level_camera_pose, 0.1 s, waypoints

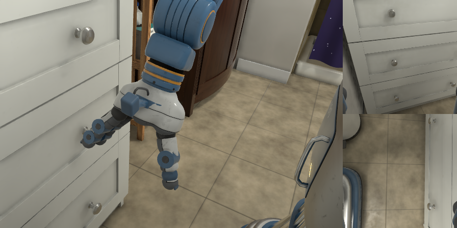R -30 319 360, -28 90 -34, -87 -9 48, 115, tips 0 -72 116, 15 71 117, -15 71 117. L -33 241 -48, -73 7 68, 68 -3 73, 115, tips 0 72 116, 15 -71 117, -15 -71 117. Camera 536, 5 55 83, 100 -10 0
R493580340472590466413491548115t500500500i500500500m500500500 L492560238427507568568497573115t500500500i500500500m500500500

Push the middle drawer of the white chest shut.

done
